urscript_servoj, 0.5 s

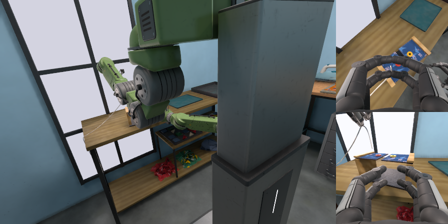R joints -32 -40 71 57 85 26 -8, 597 9 888, 99 16 -4, 16 -99 0, 22, tips 18 -19 147, 18 19 146, -18 19 146, -18 -19 146. L joints 5 42 52 22 67 -113 79, 747 130 1031, 40 -47 -79, -77 -64 0, 0, tips 18 5 132, 18 -5 132, -18 -7 132, -18 5 132. Torso joints 613. Base. Camera -326 384 1290, 83 -42 -38, -49 -87 -11
servoj([-0.5514, -0.6899, 1.2308, 1.0014, 1.4880, 0.4480, -0.1310]) # right
rq_move(210) # right
set_thumb([0.018, -0.019, 0.147]) # right
set_index([0.018, 0.019, 0.146]) # right
set_middle([-0.018, 0.019, 0.146]) # right
set_ring([-0.018, -0.019, 0.146]) # right
servoj([0.0899, 0.7413, 0.9069, 0.3916, 1.1770, -1.9646, 1.3840]) # left
rq_move(255) # left
set_thumb([0.018, 0.005, 0.132]) # left
set_index([0.018, -0.005, 0.132]) # left
set_middle([-0.018, -0.007, 0.132]) # left
set_ring([-0.018, 0.005, 0.132]) # left
set_torso([0.613])
set_base([0.000, 0.000, 0.0000])

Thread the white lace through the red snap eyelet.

servoj([-0.5506, -0.6900, 1.2313, 1.0012, 1.4884, 0.4473, -0.1312]) # right
set_index([0.018, 0.019, 0.147]) # right
set_middle([-0.018, 0.019, 0.147]) # right
set_ring([-0.018, -0.019, 0.147]) # right
servoj([0.0286, 0.7949, 0.8859, 0.3385, 1.1808, -2.0189, 1.3821]) # left
set_thumb([0.018, -0.004, 0.126]) # left
set_index([0.018, 0.008, 0.123]) # left
set_middle([-0.018, 0.006, 0.124]) # left
set_ring([-0.018, -0.007, 0.124]) # left
set_base([0.000, 0.000, 0.0001])
